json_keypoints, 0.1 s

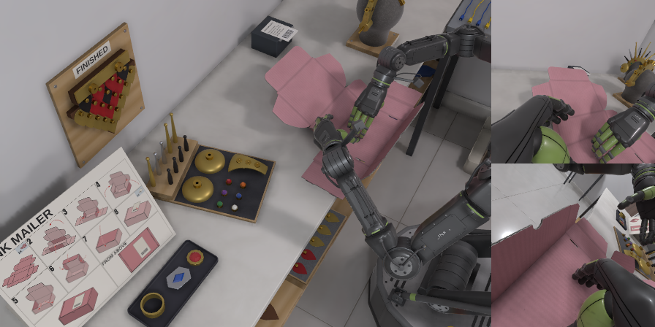R 446 -41 17, 9 0 -100, -3 100 0, 81, tips 14 1 125, 20 98 126, 4 97 125, -12 99 122, -28 97 106. L 467 135 142, -16 -81 -57, -96 25 -9, 87, tips 15 4 125, 21 -98 126, 4 -98 126, -12 -98 122, -27 -96 107. Base. Camera 147 1163 1262, 34 -54 -77, -85 -53 0
{"right": {"points": [434.5, -41.0, 136.3, 447.1, -91.5, 16.9, 444.2, 9.9, 16.8], "thumb": [13.5, 0.7, 125.3], "index": [19.9, 97.6, 125.9], "middle": [3.7, 96.7, 125.3], "ring": [-12.4, 98.8, 121.8], "little": [-27.5, 97.5, 105.9]}, "left": {"points": [486.2, 231.8, 210.3, 415.8, 148.1, 137.7, 518.7, 121.4, 147.0], "thumb": [15.0, 3.8, 124.7], "index": [21.1, -98.1, 125.7], "middle": [4.1, -97.6, 125.6], "ring": [-12.4, -98.0, 122.0], "little": [-27.2, -95.8, 106.6]}, "base": [0.0, 0.0, 0.000]}

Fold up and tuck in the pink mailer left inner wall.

{"right": {"points": [433.6, -41.0, 123.1, 445.0, -96.4, 5.0, 442.0, 8.3, 2.1], "thumb": [14.6, -2.2, 125.2], "index": [21.0, 97.0, 126.1], "middle": [3.7, 97.9, 125.8], "ring": [-12.4, 99.5, 121.7], "little": [-28.2, 99.0, 105.1]}, "left": {"points": [461.6, 233.2, 217.0, 398.2, 161.4, 126.9, 491.9, 119.4, 158.6], "thumb": [15.0, 4.2, 124.7], "index": [21.1, -98.4, 125.8], "middle": [4.1, -98.5, 125.5], "ring": [-12.4, -98.7, 122.0], "little": [-28.0, -99.1, 104.9]}, "base": [0.0, -0.1, 0.000]}
